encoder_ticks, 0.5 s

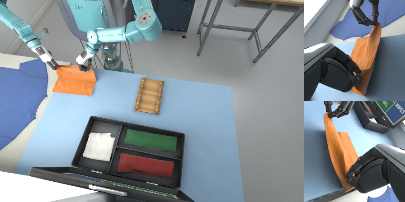R joints 44 66 -68 128 52 -48 24, 356 -188 941, -9 5 -99, 74 67 -4, 0, tips 15 44 122, 22 51 124, 4 54 124. L joints 89 29 -115 124 36 -48 74, 349 9 956, -9 -5 -99, -70 72 3, 0, tips 15 -44 122, 22 -56 125, 4 -55 124. Torso joints 392. Base. Camera 894 441 1683, -46 -4 -89, -14 99 3
2551,2797,1276,3506,2638,1497,2321,0,15,44,122,22,51,124,4,54,124,3061,2377,737,3454,2460,1498,2885,0,15,-44,122,22,-56,125,4,-55,124,392,0,0,2048

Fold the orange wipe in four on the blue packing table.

2546,2796,1274,3504,2633,1501,2320,0,17,55,117,21,44,120,4,51,123,3050,2375,736,3451,2446,1494,2889,0,17,-56,117,20,-45,121,4,-52,123,392,0,0,2048
